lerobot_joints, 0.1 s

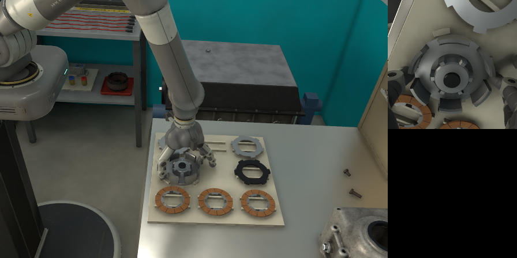R joints 18 46 15 116 -35 24 -16, 529 -37 40, 2 2 -100, 86 51 2, 113, tips 0 -70 176, 30 95 177, 0 66 178, -30 95 177. Torso joints 841. Base. Camera 499 -885 873, 5 78 -63, 100 -1 7
{"j1.pos": 18.5, "j2.pos": 45.8, "j3.pos": 15.2, "j4.pos": 116.3, "j5.pos": -35.3, "j6.pos": 23.6, "j7.pos": -16.5, "grip.pos": 74, "thumb_x.pos": 0.0, "thumb_y.pos": -69.8, "thumb_z.pos": 176.1, "index_x.pos": 30.3, "index_y.pos": 94.6, "index_z.pos": 176.6, "middle_x.pos": 0.0, "middle_y.pos": 66.2, "middle_z.pos": 177.8, "ring_x.pos": -30.3, "ring_y.pos": 94.7, "ring_z.pos": 176.5, "t1.pos": 841.5, "forward.pos": 0.0, "left.pos": 0.0, "turn_left.pos": 0.0}

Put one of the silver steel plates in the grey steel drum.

{"j1.pos": 18.5, "j2.pos": 45.8, "j3.pos": 15.3, "j4.pos": 116.4, "j5.pos": -35.3, "j6.pos": 23.3, "j7.pos": -16.4, "grip.pos": 78, "thumb_x.pos": 0.0, "thumb_y.pos": -73.5, "thumb_z.pos": 177.1, "index_x.pos": 30.3, "index_y.pos": 94.3, "index_z.pos": 176.7, "middle_x.pos": 0.0, "middle_y.pos": 69.2, "middle_z.pos": 177.8, "ring_x.pos": -30.3, "ring_y.pos": 94.3, "ring_z.pos": 176.7, "t1.pos": 841.5, "forward.pos": 0.0, "left.pos": 0.0, "turn_left.pos": 0.0}
